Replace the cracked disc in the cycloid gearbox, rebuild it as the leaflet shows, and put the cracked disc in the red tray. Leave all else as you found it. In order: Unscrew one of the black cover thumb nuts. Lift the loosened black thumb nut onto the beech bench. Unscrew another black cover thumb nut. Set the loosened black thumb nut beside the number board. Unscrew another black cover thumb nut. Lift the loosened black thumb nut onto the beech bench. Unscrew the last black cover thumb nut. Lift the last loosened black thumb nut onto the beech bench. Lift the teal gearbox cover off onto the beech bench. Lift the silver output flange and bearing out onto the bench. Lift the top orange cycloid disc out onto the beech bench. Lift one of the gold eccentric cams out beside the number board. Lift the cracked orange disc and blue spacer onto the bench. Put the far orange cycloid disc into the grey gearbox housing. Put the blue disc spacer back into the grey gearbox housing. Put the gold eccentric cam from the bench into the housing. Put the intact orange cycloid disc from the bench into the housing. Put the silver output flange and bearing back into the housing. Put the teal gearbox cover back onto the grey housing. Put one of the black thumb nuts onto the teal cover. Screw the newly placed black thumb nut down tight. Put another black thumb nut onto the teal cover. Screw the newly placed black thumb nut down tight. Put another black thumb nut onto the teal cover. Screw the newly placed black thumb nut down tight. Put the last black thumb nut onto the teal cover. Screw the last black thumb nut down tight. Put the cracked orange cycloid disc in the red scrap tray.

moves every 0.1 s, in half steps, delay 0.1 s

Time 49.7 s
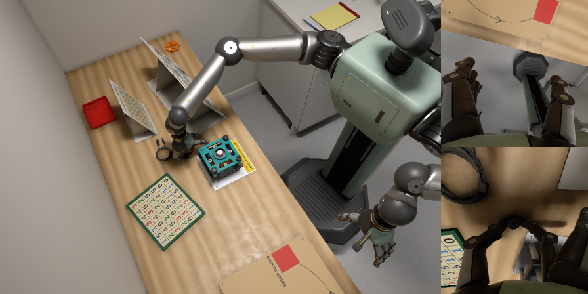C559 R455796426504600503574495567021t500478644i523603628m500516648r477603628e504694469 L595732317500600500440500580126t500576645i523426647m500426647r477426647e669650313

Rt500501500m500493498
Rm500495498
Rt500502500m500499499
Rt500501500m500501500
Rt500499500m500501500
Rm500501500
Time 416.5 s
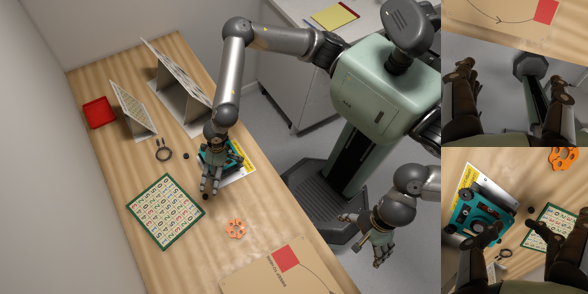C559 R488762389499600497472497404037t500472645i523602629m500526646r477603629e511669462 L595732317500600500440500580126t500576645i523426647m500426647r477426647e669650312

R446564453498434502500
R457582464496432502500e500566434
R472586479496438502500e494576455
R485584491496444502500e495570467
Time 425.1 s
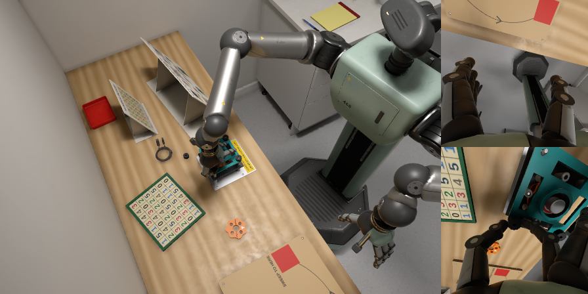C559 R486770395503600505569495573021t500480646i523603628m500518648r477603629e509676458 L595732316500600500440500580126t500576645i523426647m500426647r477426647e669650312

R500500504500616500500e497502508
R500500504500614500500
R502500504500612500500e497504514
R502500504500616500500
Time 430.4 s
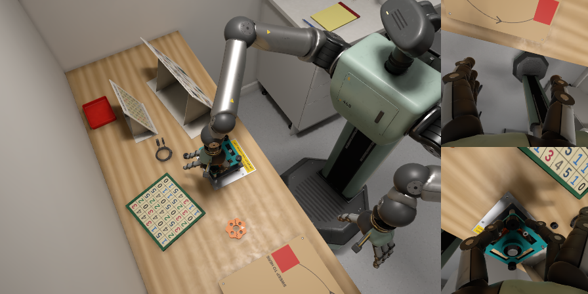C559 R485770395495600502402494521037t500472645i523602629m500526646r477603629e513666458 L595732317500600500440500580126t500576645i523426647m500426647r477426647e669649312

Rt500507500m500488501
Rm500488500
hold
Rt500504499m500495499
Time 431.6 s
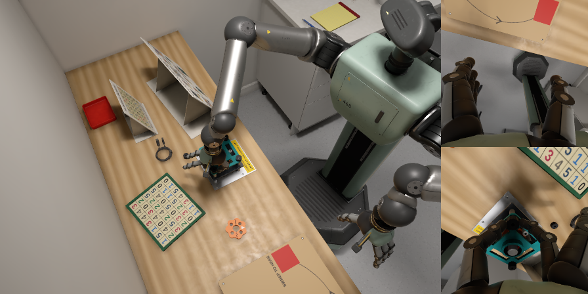C559 R485770395494600502402494521019t500478645i523603628m500515648r477603629e513666458 L595732317500600500440500580126t500576645i523426647m500426647r477426647e669649312

R502500504500548500500
R501498506500598500500
R501498506500618500500
R502500504500618500500
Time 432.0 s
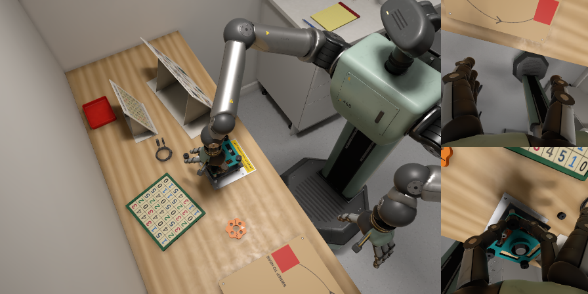C559 R485770396495600504415494553019t500478645i523603628m500515648r477603629e512668458 L595732317500600500440500580126t500576645i523426647m500426647r477426647e669649312

R504498504500618500500t500502500m500498499
R504498504500618500500t500503499m500497497
R502500502500618500500t500505499m500496497e492526495
R502500502502616500500t500507498m500493496e501506492
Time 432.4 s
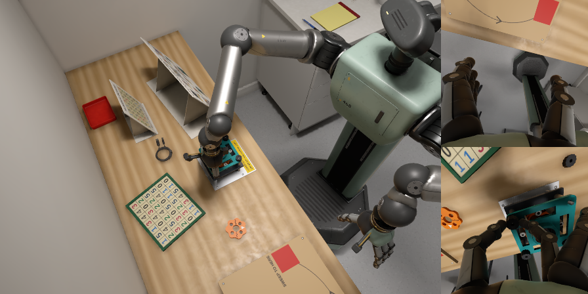C559 R486770396499600506488494599021t500477646i523603628m500515647r477603629e509674459 L595732317500600500440500580126t500576645i523426647m500426647r477426647e669649312

R502498502502620500500t500509498m500491496
R504498502500618500500t500510497m500489496e498504502
R502498502500618500500
R502498502500616500500e497504506
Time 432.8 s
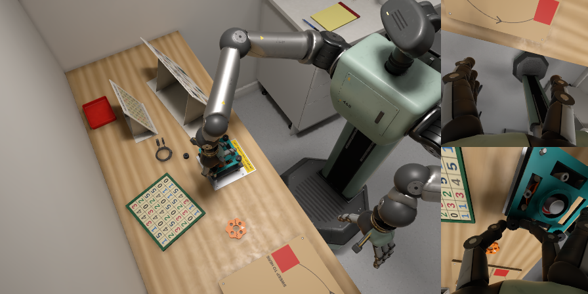C559 R486771396503600504569495572020t500478645i523603628m500515646r477603629e509676459 L595732316500600500440500580126t500576645i523426647m500426647r477426647e669650312

R502498502500616500500t500501500m500497500
R502496502500616500500m500494500
R502498502500618500500t500502499m500491499e495510510
R500498500500616500500m500488498e499500508
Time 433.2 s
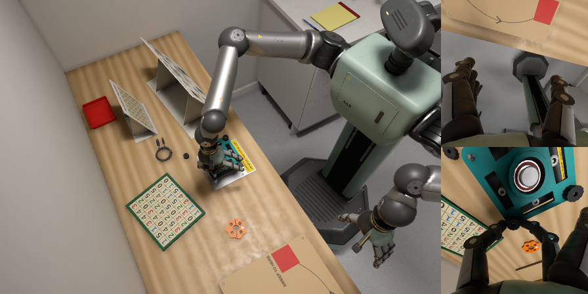C559 R486771395505600500600495495021t500477646i523603628m500516648r477603629e507679463 L595732317500600500440500580126t500576645i523426647m500426647r477426647e669650312

R500498500500612500500t500504498m500485496
R498500500500614500500t500505498m500483494e495514510
R496500502500616500500e497504506
R496498502500614500500
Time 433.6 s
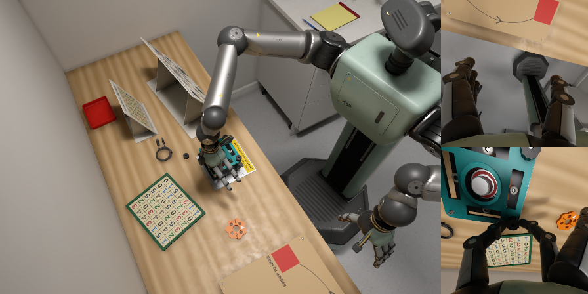C559 R487771395503600497561495421020t500477645i523603628m500515649r477603629e507680466 L595732317500600500440500580126t500576645i523426647m500426647r477426647e669650312

R496498504500614502500e500500500
R496500504500610502500t500502500m500498498e502494496
R497500506500614500500t500504500m500497497e503492492
R497500506500616500500t500506500m500498497e503494490
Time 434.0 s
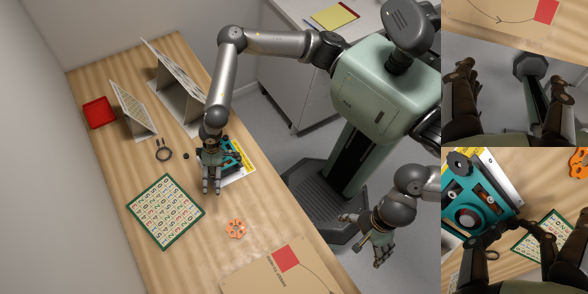C559 R486771394498600496481495402020t500477645i523603628m500515648r477603629e507680467 L595732316500600500440500580126t500576645i523426647m500426647r477426647e669650312

R498500504500618500500t500507499m500495496e503492484
R500498504500618500500t500507498m500492495
R500498502500584500500t500507497m500489495e501502488
R500500502500538500500
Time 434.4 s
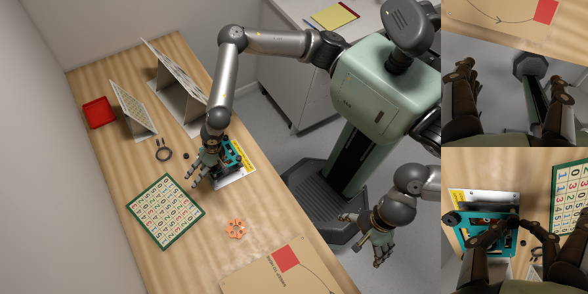C559 R485771395495600498413495451020t500478646i523603628m500516646r477603629e507679465 L595732317500600500440500580126t500576645i523426647m500426647r477426647e669649312

hold
hold
Rt500501500m500498501
R500496502500490502500t500501500m500499500
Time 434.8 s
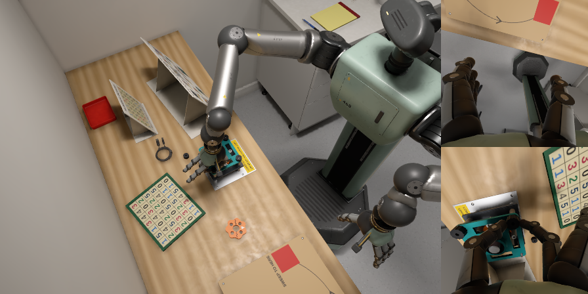C559 R485771395495600499406495466020t500478645i523603628m500515646r477603629e507679465 L595732317500600500440500580126t500576645i523426647m500426647r477426647e669650312

R502496500500450502500t500499500m500501500
R502496500500408500500
R502494500500388500500m500501499
R504492502500382500500t500499500e506480499
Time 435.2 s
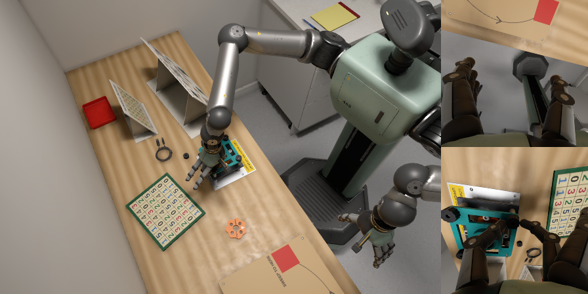C559 R485770395496600497431495428023t500476646i523603628m500517646r477603629e507678465 L595732317500600500440500580126t500576645i523426647m500426647r477426647e669650312

R506494501500380498500t500496500m500504500e509476493
R504496500500382498500t500495499m500508500
R504498502500382500500t500496500e509478485
R504498502498382500500i500499501m500505501
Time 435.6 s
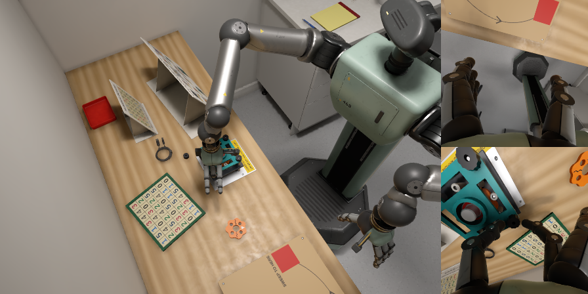C559 R486770395500600496512496401031t500473645i523603628m500522646r477603629e509673465 L595732317500600500440500580126t500576645i523426647m500426647r477426647e669650312

R504498502498380500500
R504500502500384500500m500501501e515476471
R502500502500384500500e513482471
R502498502500388500500e506498478
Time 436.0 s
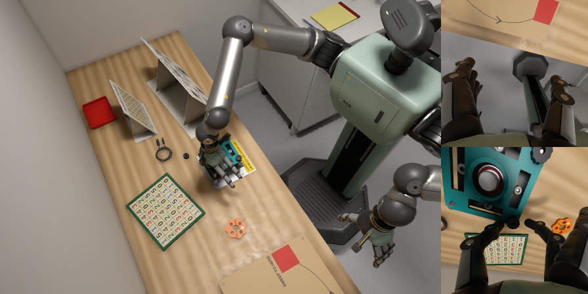C559 R486770395504600498584496446036t500472645i523603629m500526647r477603629e511668462 L595732317500600500440500580126t500576645i523426647m500426647r477426647e669649312

R502498504500388500500e497514486
R502498504500388500500e495520487
R502500504500386500500e498514484
R502500504500382500500e501506484
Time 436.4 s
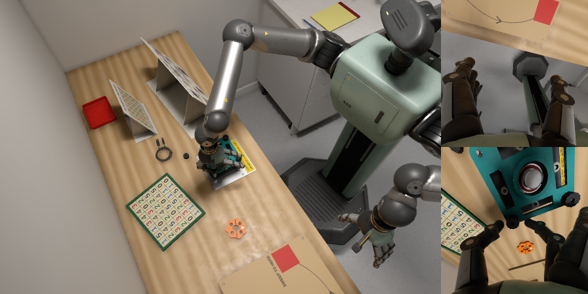C559 R486770396505600502596495526036t500472645i523602629m500526647r477603629e511669459 L595732317500600500440500580126t500576645i523426647m500426647r477426647e669650312

R500498502500380500500e501506486
R500498504500382500500e499508490
R500498502500384500500
R500500504500382500500e503498494
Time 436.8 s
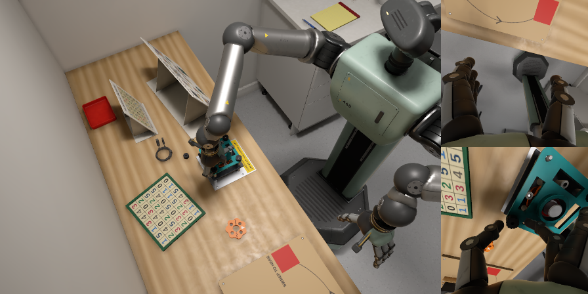C559 R486770396502600506541494591036t500472645i523602629m500526647r477603629e511670457 L595732317500600500440500580126t500576645i523426647m500426647r477426647e669650312

R500498502498380500500e500502500
R500498502498382500500e498504504
R500500502500384500500e498504504
R500502502500384500500e498502504
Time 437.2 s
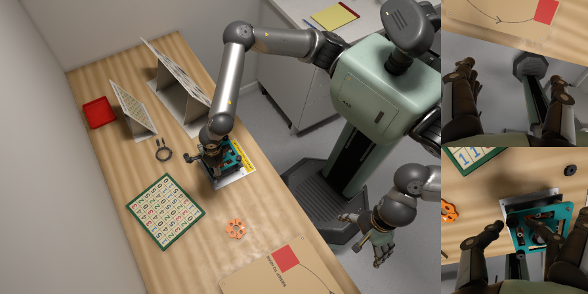C559 R485770396497600505455494589036t500472645i523602629m500526647r477603629e512669457 L595732317500600500440500580126t500576645i523426647m500426647r477426647e669650312

R500504500500384500500
R500504500500388500500
R502502500500422500500
R502500502498466500500
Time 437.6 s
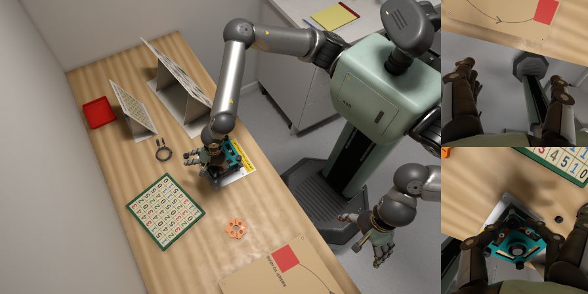C559 R485771396495600503404494527036t500472645i523602629m500526647r477603629e512668458 L595732317500600500440500580126t500576645i523426647m500426647r477426647e669649312

hold
hold
Rt500505500i500501499m500496500
Rt500507500m500487500
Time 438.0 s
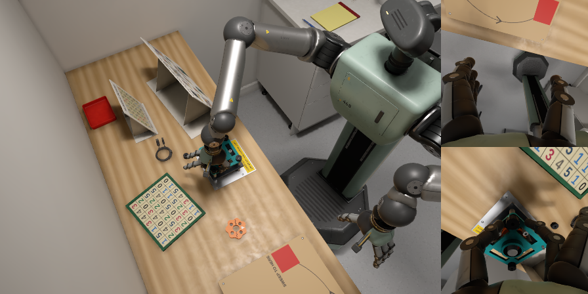C559 R485771396495600502402494520036t500472645i523602629m500526647r477603629e512667459 L595732317500600500440500580126t500576645i523426647m500426647r477426647e669650312

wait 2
Rt500503499
Rt500505498m500493498
Rt500506498m500491497
Rt500508497m500488495
Rt500508497m500486494
Rt500509497m500484494
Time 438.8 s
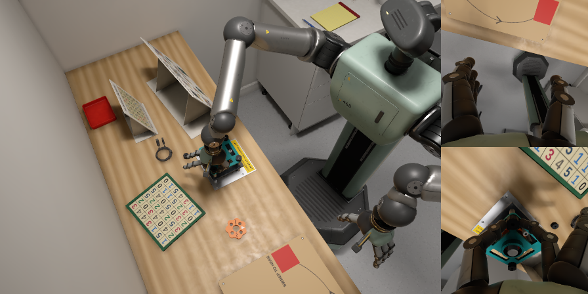C559 R485771396495600502402494521020t500478645i523603628m500515647r477603629e512667459 L595732317500600500440500580126t500576645i523426647m500426647r477426647e669650312

Rt500510497m500483493
hold
R502496502500508500500
R502498502500550500500
R502498502500594500500
R502498502500612500500
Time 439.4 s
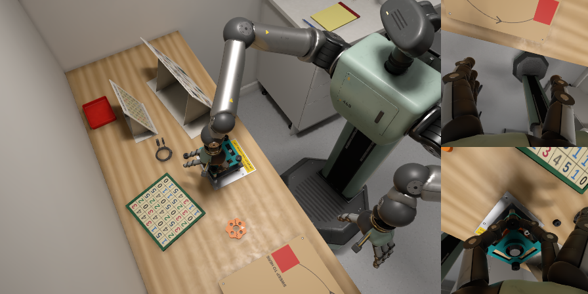C559 R485771396495600502407494536019t500478645i523603628m500515647r477603629e512668459 L595732317500600500440500580126t500576645i523426647m500426647r477426647e669650312

R502498502500616500500
R502498502502620500500
R502498502502620500500
R502498502500620502500e497514494
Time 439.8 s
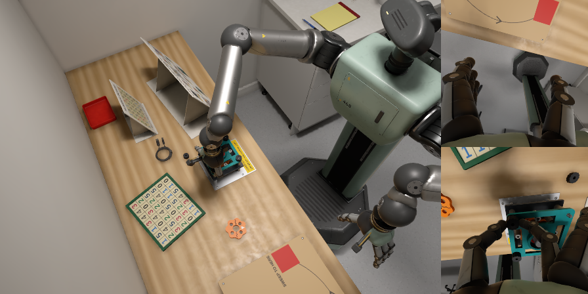C559 R486771396498600506465494594019t500478645i523603628m500514647r477603629e510674458 L595732317500600500440500580126t500576645i523426647m500426647r477426647e669649312

R500498502500616502500e500504496
R500496502500618500500e500504498
R500498502500616500500e498506502
R500498502500616500500
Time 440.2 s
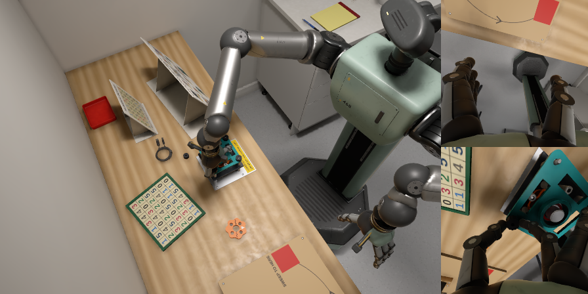C559 R486771396502600505551494586019t500478645i523603628m500515647r477603629e509676459 L595732316500600500440500580126t500576645i523426647m500426647r477426647e669650312

R500496502500618500500e497504508
R500498504500620500500
R500496504500618500500
R500496504500616500500e497504512
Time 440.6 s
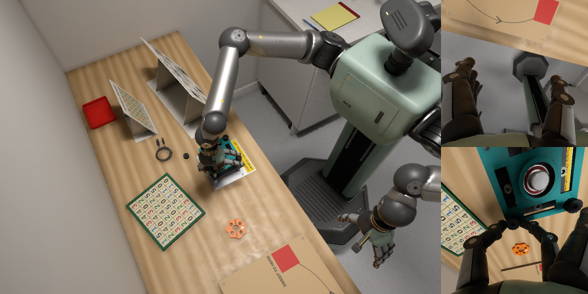C559 R486771395505600501599495516019t500478645i523603628m500515647r477603629e508678461 L595732316500600500440500580126t500576645i523426647m500426647r477426647e669650312

R500498504502614500500
R500496504502614500500
R500498504500612500500e495512512
R500498504500614500500e499498508
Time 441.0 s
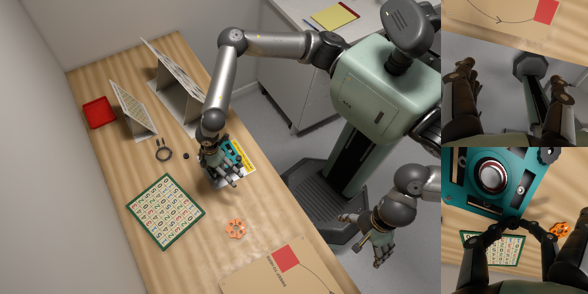C559 R486771395504600498577496436019t500478645i523603628m500515647r477603629e507681464 L595732316500600500440500580126t500576645i523426647m500426647r477426647e669650312

R500496504500612502500
R500496504500610502500e500498502
R500498504500612500500
R500498504500614500500e503492494
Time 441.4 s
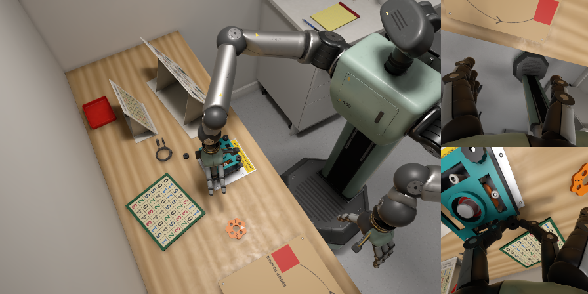C559 R486771395499600496504496400019t500478645i523603628m500515647r477603629e506681467 L595732317500600500440500580126t500576645i523426647m500426647r477426647e669650312

R500498504500616500500e505488490
R502496504500618500500e505488486
R502498504500618500500
R502498504500588500500e499508488
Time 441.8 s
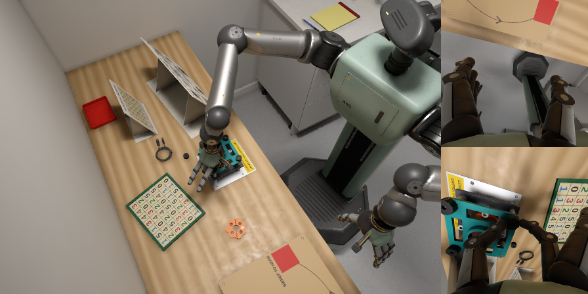C559 R485771395496600497427495432019t500478645i523603628m500515647r477603629e507679466 L595732317500600500440500580126t500576645i523426647m500426647r477426647e669650312

R502498502500542500500
hold
hold
Rt500501500m500498500
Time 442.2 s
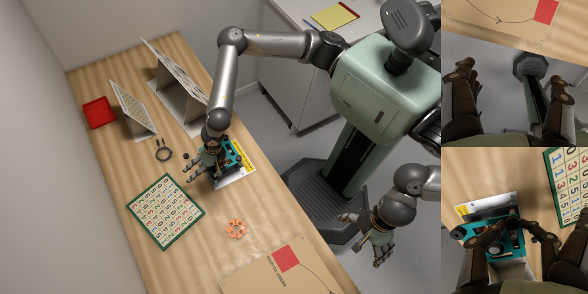C559 R485771395495600499406495467019t500478645i523603628m500515647r477603629e507680465 L595732317500600500440500580126t500576645i523426647m500426647r477426647e669650312

R502496502500492500500t500501500m500499500
R502494502500452500500t500499500m500501500
R502494500500408500500e504486502
R502494500500386500500m500500499
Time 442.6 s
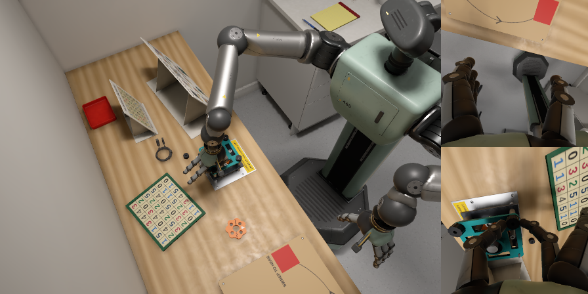C559 R485771395495600499412495453022t500477646i523603628m500516648r477603629e507679465 L595732317500600500440500580126t500576645i523426647m500426647r477426647e669650312

R504494500498382500500t500499499m500500499e506478499
R504496500498382500500t500497499m500503499
R504496502500380500500t500493500m500509500
R504498502500382500500m500510499e510480483
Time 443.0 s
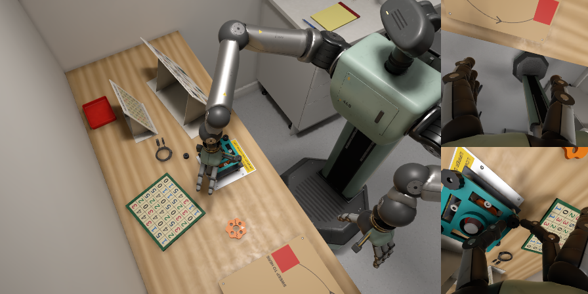C559 R486770395498600495479495402024t500476645i523603628m500518647r477603629e508675466 L595732317500600500440500580126t500576645i523426647m500426647r477426647e669649312

R502498502500384500500t500496500i500499501m500507500
R504498502500382500500t500499500
R504498502500384500500t500501500e515476473
R504498502500386500500t500502500
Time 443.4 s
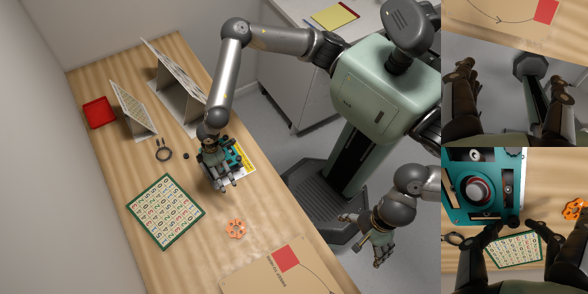C559 R486770395503600497562496422038t500470645i523603629m500526647r477603629e510670463 L595732317500600500440500580126t500576645i523426647m500426647r477426647e669650312

R502498502500386500500e506498478
R502498504500388500500e497512486
R500498504500388500500e495516487
R500498504500386500500m500499500e499510484
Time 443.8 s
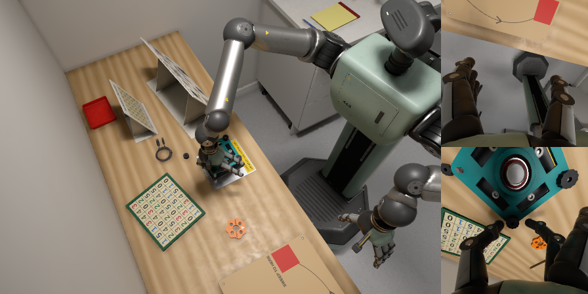C559 R486770395505600501600495494037t500472645i523602629m500527647r477603629e512668459 L595732316500600500440500580126t500576645i523426647m500426647r477426647e669650312

R502500504500390500500e499510486
R502498502500388500500e499510488
R500498504500384500500e501504488
R500500504500384500500e501502490
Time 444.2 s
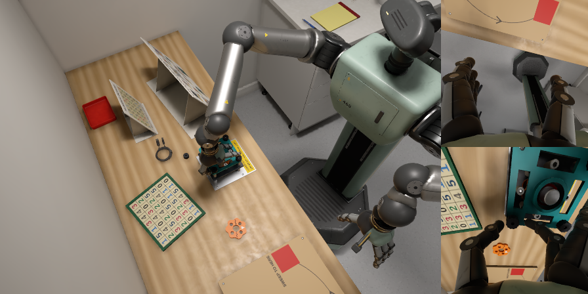C559 R486770396503600505570495571036t500472645i523602629m500526647r477603629e511670457 L595732317500600500440500580126t500576645i523426647m500426647r477426647e669650312

R500498502500384500500e501502494
R500498502500384500500
R500498502500384500500e500502500
R500500502500382500500
